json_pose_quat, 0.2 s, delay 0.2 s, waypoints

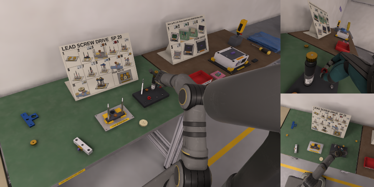R 571 -322 61, 47 0 -88, 1 -100 0, 6, tips 13 27 104, 13 54 105, 5 36 56. Base. Camera -50 362 788, 57 -49 -66, -59 -80 9
{"arm": {"position": [0.571, -0.322, 0.061], "rotation": [0.000, 0.970, 0.004, 0.241], "gripper": 0.006, "thumb": [0.013, 0.027, 0.104], "index": [0.013, 0.054, 0.105], "middle": [0.005, 0.036, 0.056]}, "base": [0.000, 0.000, 0.000]}

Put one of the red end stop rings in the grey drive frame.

{"arm": {"position": [0.540, -0.280, 0.108], "rotation": [0.001, 0.971, 0.000, 0.241], "gripper": 0.000, "thumb": [0.013, 0.030, 0.103], "index": [0.013, 0.051, 0.104], "middle": [0.005, 0.037, 0.055]}, "base": [-0.001, 0.000, 0.000]}
